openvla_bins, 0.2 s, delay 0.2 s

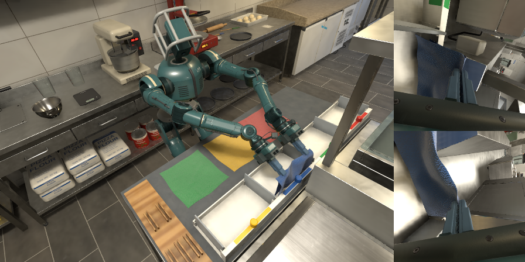R 342 168 878, 60 77 -21, 23 -42 -88, 2. L 470 93 949, 59 78 -21, 24 -42 -87, 2. Base. Camera 876, -9 -75 -65

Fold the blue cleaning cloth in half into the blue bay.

128 133 134 130 128 128 8 128 133 133 128 128 128 9 128 128 128
